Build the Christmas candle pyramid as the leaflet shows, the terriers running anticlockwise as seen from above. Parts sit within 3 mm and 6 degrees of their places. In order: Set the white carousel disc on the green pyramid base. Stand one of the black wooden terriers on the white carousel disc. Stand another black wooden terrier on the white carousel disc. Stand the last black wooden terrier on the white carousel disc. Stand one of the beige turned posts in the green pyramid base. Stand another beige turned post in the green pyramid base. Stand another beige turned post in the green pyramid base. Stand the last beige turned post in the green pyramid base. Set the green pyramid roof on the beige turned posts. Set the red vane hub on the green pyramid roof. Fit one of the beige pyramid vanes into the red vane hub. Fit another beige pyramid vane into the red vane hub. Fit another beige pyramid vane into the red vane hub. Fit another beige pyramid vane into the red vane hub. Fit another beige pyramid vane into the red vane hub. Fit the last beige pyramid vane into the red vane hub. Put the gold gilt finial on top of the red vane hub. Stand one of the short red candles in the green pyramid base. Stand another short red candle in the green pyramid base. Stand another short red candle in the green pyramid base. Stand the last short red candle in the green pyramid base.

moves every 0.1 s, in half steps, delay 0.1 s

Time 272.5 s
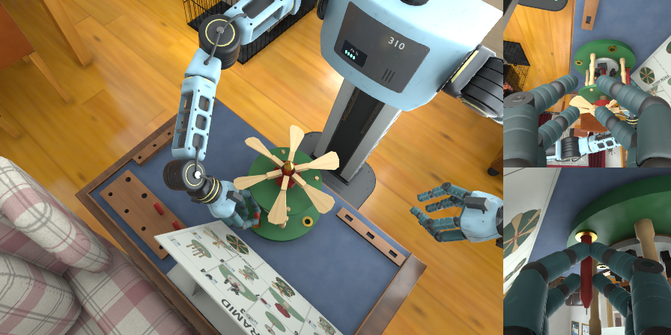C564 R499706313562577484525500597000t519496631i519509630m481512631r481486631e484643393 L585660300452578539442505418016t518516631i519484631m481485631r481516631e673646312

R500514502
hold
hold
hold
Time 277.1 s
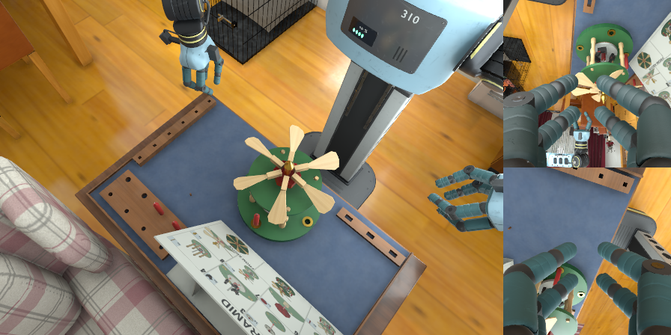C564 R474666385510599495546500589019t519483631i519518631m481517631r481482631e474607464 L584641300452579539442505418017t518516631i519484631m481485631r481516631e673629312

hold
hold
hold
hold
B500499500
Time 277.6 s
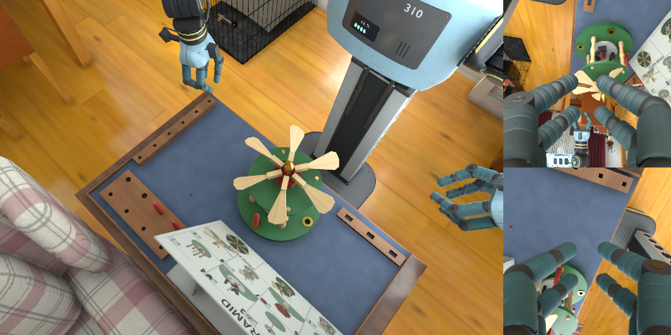C564 R474666385510599495546500589019t519483631i519518631m481517631r481482631e473604464 L584640300452578539442505418017t518516631i519484631m481485631r481516631e673626312

B500491500
B500477500
B500463500
B500452500
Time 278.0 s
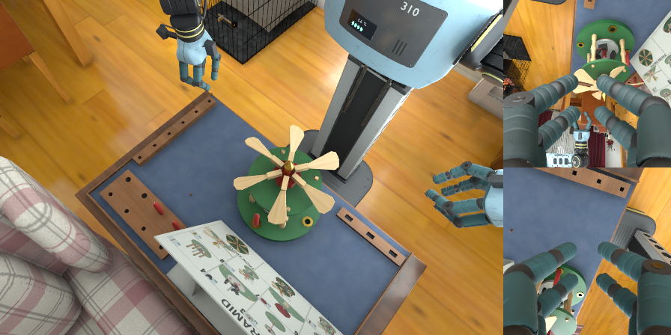C564 R471665388510599495546500589019t519483631i519518631m481517631r481482631e471604467 L582641302451578539442505418017t518516631i519484631m481485631r481516631e670626315

B500445499
B500443499
B500447500
B500456500
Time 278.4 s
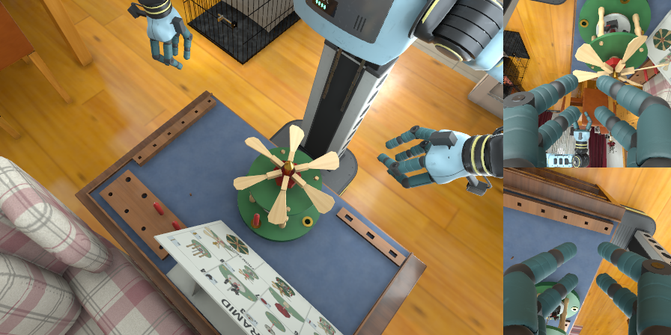C564 R452666406511599495546500589019t519483631i519518631m481517631r481482631e455604483 L563640321452579539442505419017t518516631i519484631m481485631r481516631e654626330

B500469500
B500484500
hold
hold
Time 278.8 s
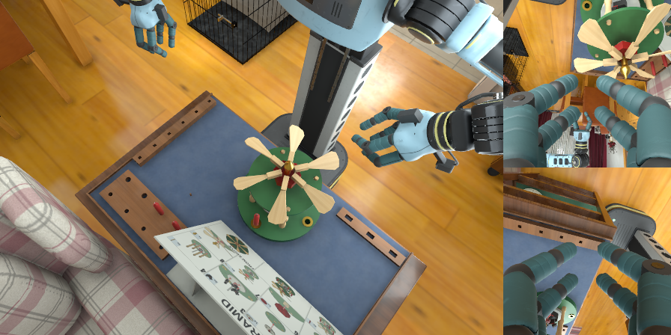C564 R444666414511599495546500589019t519483631i519518631m481517631r481482631e444604492 L554640329452579539442505418017t518516631i519484631m481485631r481516631e644626340

hold
hold
hold
hold
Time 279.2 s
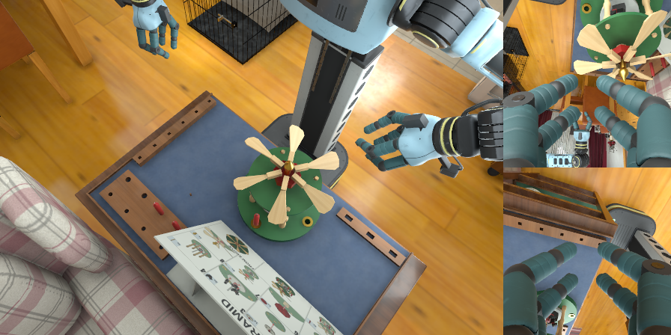C564 R445665413510599495546500589019t519483631i519518631m481517631r481482631e445604492 L556640327452578539442505418017t518516631i519484631m481485631r481516631e644626340

hold
hold
L500498504t500501500i500499499m500498500r500502500
L476494520500496500500t500509500i500491499m500490500r500509500
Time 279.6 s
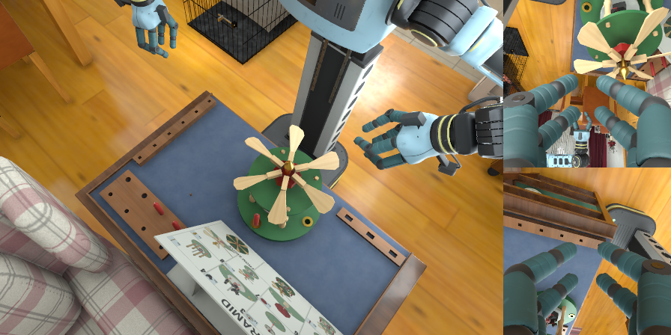C564 R445665413510599495546500589019t519483631i519518631m481517631r481482631e445604492 L555640328452579539442505418017t518516631i519484631m481484631r481516631e644626340

L449488539498492500500i500491500
L421488558498488498500
L405492568498486498500i500497500
L391496566498482500500
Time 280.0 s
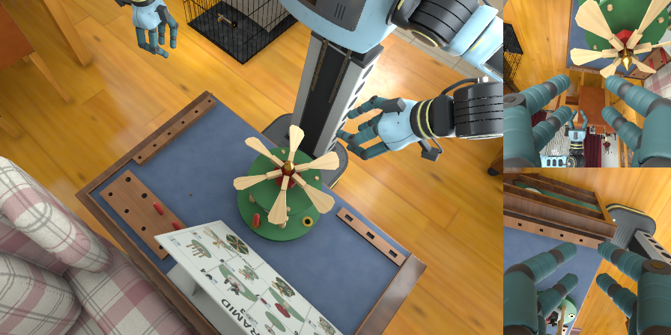C564 R445665413510599495546500589019t519483631i519518631m481517631r481482631e445604492 L546639334451580536446505416033t518525631i519476631m481475631r481524631e642622337

L383498556498480502500
L379498540498478502500e419404448
L374498526498476502500e403400452
L372498513498474502500e391402462
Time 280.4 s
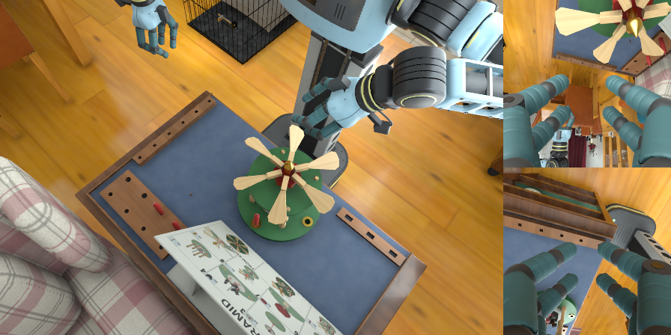C564 R445665413510599495546500589019t519483631i519518631m481517631r481482631e445604492 L525639343448580529457504410034t518525631i519475631m481475631r481525631e631608328

L370498505498474502500
L370498501496472504500
L370500499496472504500
L372506499498472504500
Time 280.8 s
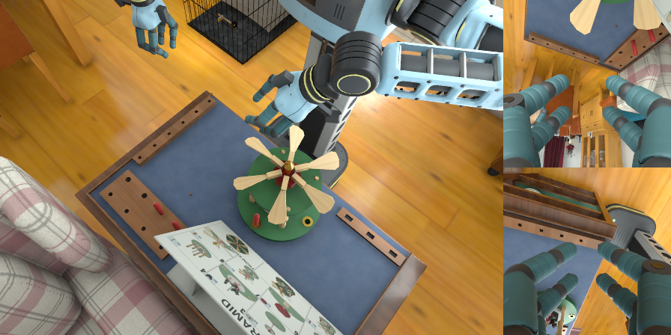C564 R445666413510599495546500589019t519483631i519518631m481517631r481482631e445604492 L502639343445581519472503404034t518525631i519475631m481475631r481525631e611591322

L376516494498472506500
L384538488498472506500
L396560480496472506500e386482518
L417584474496472506500e398496518
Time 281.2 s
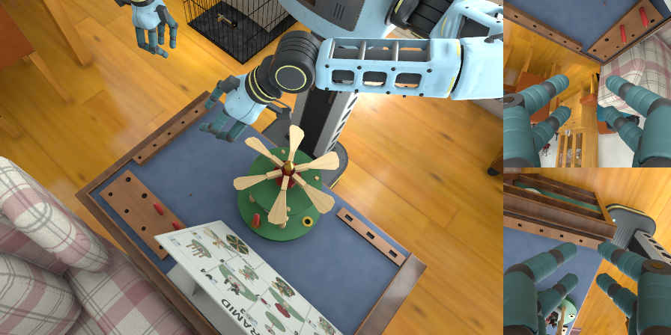C564 R445666413510599495546500589019t519483631i519518631m481517631r481482631e445604492 L480643341441580509488502401034t518525631i519475631m481475631r481525631e589583322

L435600469498472508500e416524506
L451612467498474508500e428556493
L457616467498474508500e440580485
L461618465498476506500e446594485
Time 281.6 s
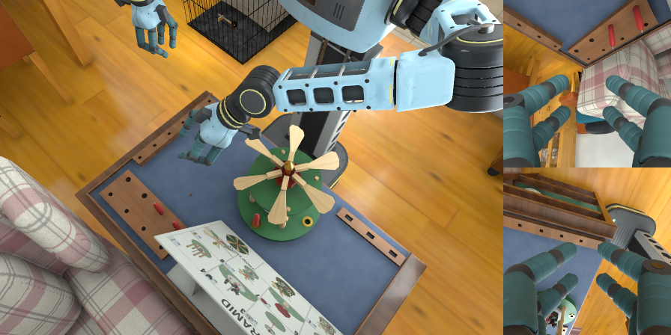C564 R445666414510599495546500589019t519483631i519518631m481517631r481482631e445604492 L468661335438579498504500400034t518525631i519475631m481475631r481525631e573586324

L461618465498476506500e452608487
L461618465498476506500e452612495
L459618465498478508500e460620501
L459616467498480508500
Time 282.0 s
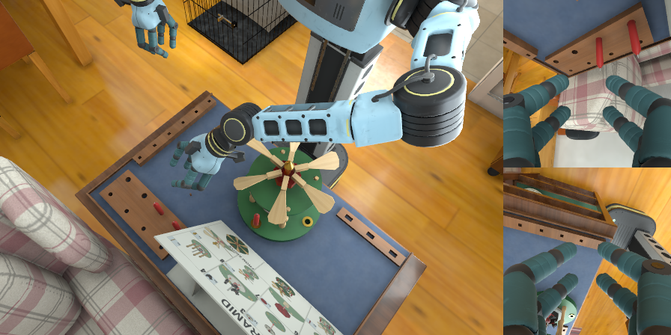C564 R445665413510599495546500589019t519483631i519518631m481517631r481482631e445604492 L460682329437577489518500402034t518525631i519475631m481475631r481525631e564604321

L459612467498482506500
L459594473
L462570481498492504500
L474540489
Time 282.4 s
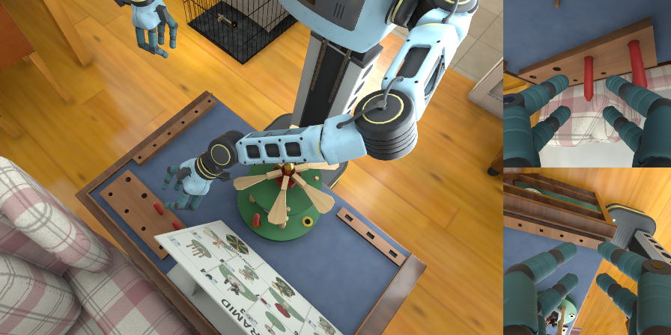C564 R445666413510599495546500589019t519483631i519518631m481517631r481482631e445604492 L452700323436575483526500403034t518525631i519475631m481475631r481525631e556622325

L490518494
hold
hold
hold
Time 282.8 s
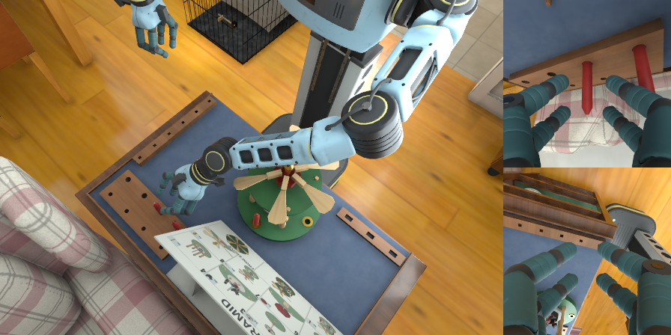C564 R445666413510599495546500589019t519483631i519518631m481517631r481482631e445604492 L449704322436574482527500404034t518525631i519475631m481475631r481525631e552626328

hold
hold
L492510498t500495500i500505500m500504500r500495500
L484520496
L482524496t500495500m500504500r500495500
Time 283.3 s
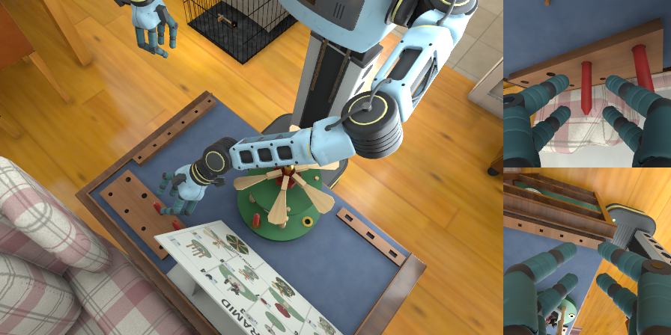C564 R445666413510599495546500589019t519483631i519518631m481517631r481482631e445604492 L449704322436574481528500404032t518524631i519476631m481475631r481524631e552627328

L484520496t500495500i500505500m500504500r500495500
Lt500495500m500504500r500495500e484508514
Lt500495500i500504500m500504500r500495500
Lt500495500i500504500m500504500r500495500
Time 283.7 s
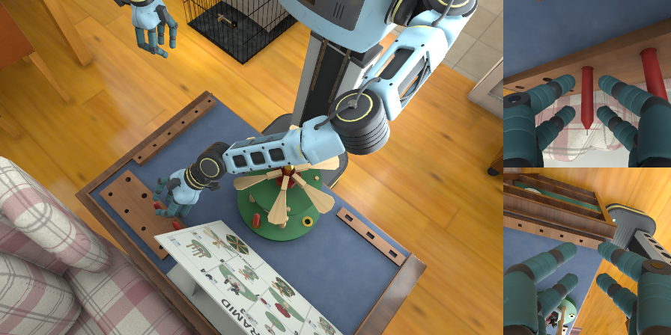C564 R445666413510599495546500589019t519483631i519518631m481517631r481482631e445604492 L446708321436574482527500404019t518517631i519482631m481480631r481518631e548630332

Lt500495500i500504500m500504500r500495500
Lt500495500i500504500m500504500r500495500
Lt500495500i500504500m500504500r500495500
Lt500495500i500504500m500499500r500501500
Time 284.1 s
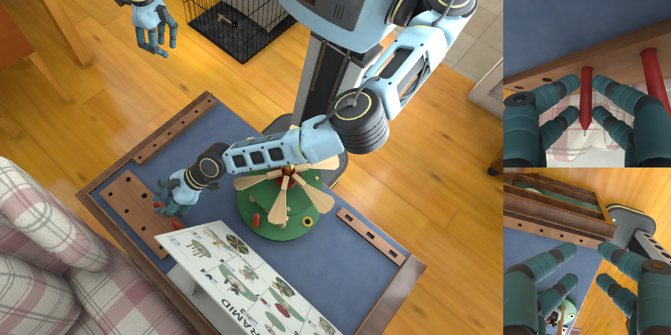C564 R445665413510599495546500589019t519483631i519518631m481517631r481482631e445604492 L445708321436574481528500404009t518511631i519486631m481484631r481513631e548629332

Lt500495500i500504500r500501499
Li500504500m500499500
Li500504500
Li500505500
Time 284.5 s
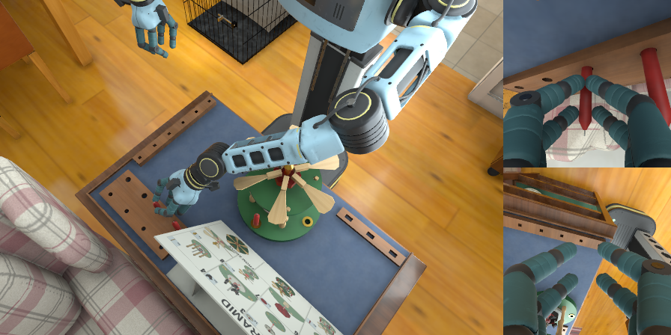C564 R445666413510599495546500589019t519483631i519518631m481517631r481482631e445604492 L445708321436574481528500404000t518505631i519490631m481483631r481513631e548629332

Li500503500
Lt500493497i500509496m500510497r500491497
Lt500496498i500505497m500506498r500495499
hold
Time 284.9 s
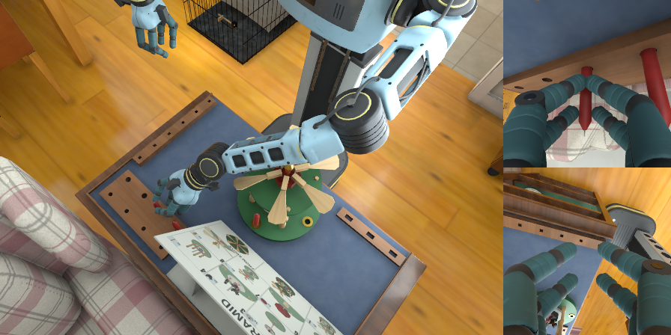C564 R445666413510599495546500589019t519483631i519518631m481517631r481482631e445604492 L445708321436574481528500404000t518505631i519492631m481484631r481512630e548629332

hold
hold
Lm500504499
L504500500
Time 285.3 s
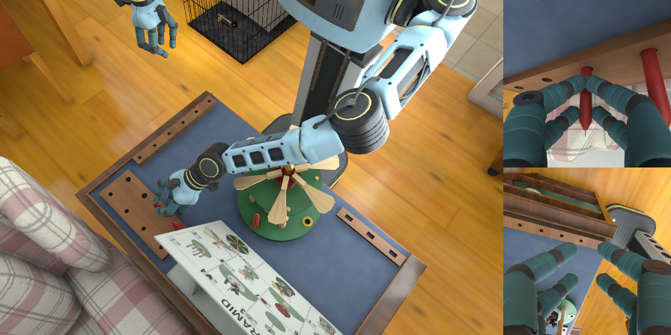C564 R445666413510599495546500589019t519483631i519518631m481517631r481482631e445604492 L445708321436574481528500404000t518505631i519492631m481485631r481512631e548629332

L506500500i500504498
hold
hold
hold
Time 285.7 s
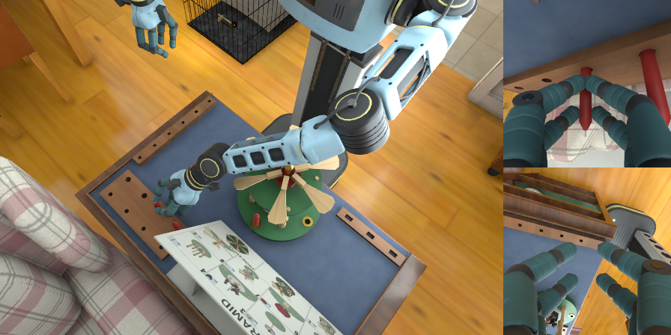C564 R445666413510599495546500589019t519483631i519518631m481517631r481482631e445604492 L446708321436574481528500404000t518504631i519492631m481485631r481512631e548630332

L502494502
L502488502
L504478500t500498499
L504470500
L504450496500502498500
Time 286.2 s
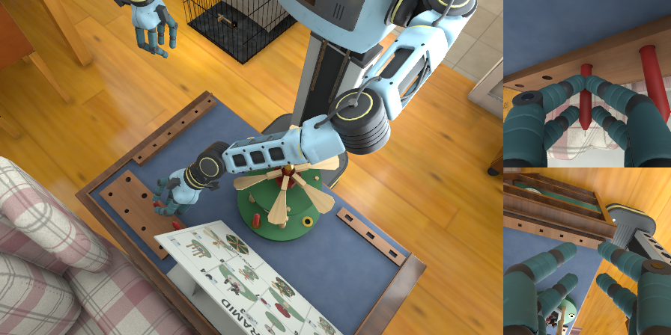C564 R445666413511599495546500589019t519483631i519518631m481517631r481482631e445604492 L446707321436574481528500404000t518505631i519492631m481485631r481512631e549629331

L504430490498502496500e504450488
L506404478494504490500i500503499
L507388464490504486500
L509376454488506482500
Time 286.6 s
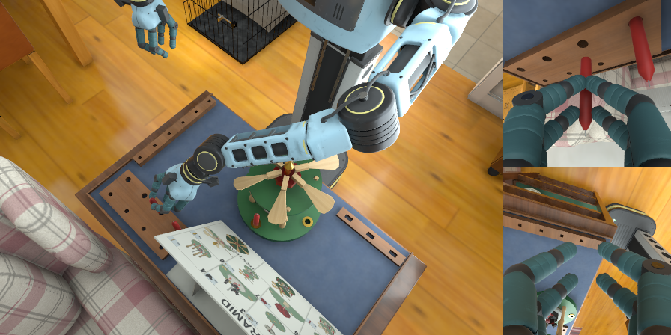C564 R445666413510599495546500589019t519483631i519518631m481517631r481482631e445604493 L446696319437575481526498404000t518505631i519492631m481485631r481512631e550621329

L511374450488508478500
L511372450488510476500
L511372450490512476500
L511372448489512474500
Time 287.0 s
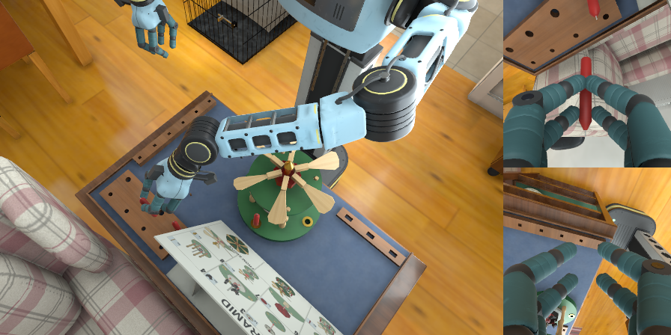C564 R445666413510599495546500589019t519483631i519518631m481517631r481482631e445604493 L447674311446581478521487403000t518505631i519492631m481485631r481512631e551609328

L513372448491514474500
L525376451493514474500
L541384451495516474500
L569404453497518474500
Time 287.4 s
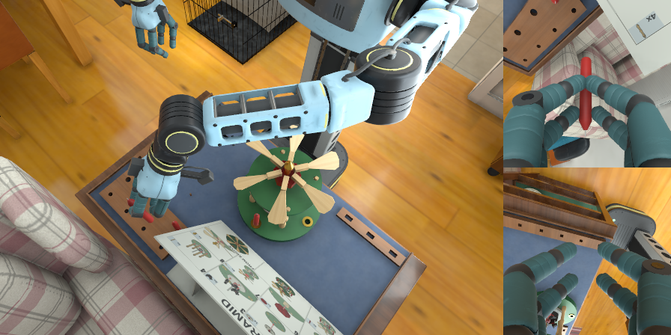C564 R445666413510599495546500589019t519483631i519518631m481517631r481482631e445604493 L450652302457587477510480403000t518505631i519492631m481485631r481512631e549602331

L595430454499518474500
L619462460502518476500
L631484463504520478500
L635498467508522478500i500503498
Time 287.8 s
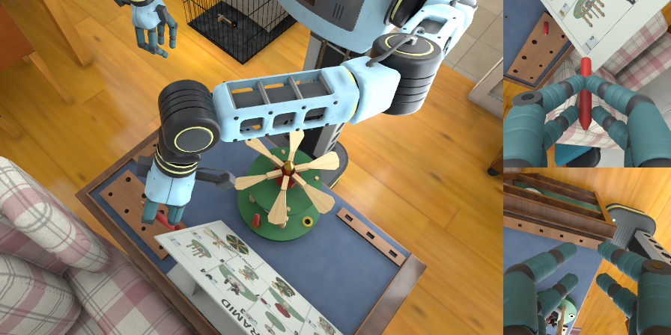C564 R445666413511599495546500589019t519483631i519518631m481517631r481482631e445604493 L464639294469593481496479402000t518505631i519492631m481485631r481512631e554596329

L637504471510522478500
L636506475512524480500e589496466
L636506477514524482500
L638504477516526484500
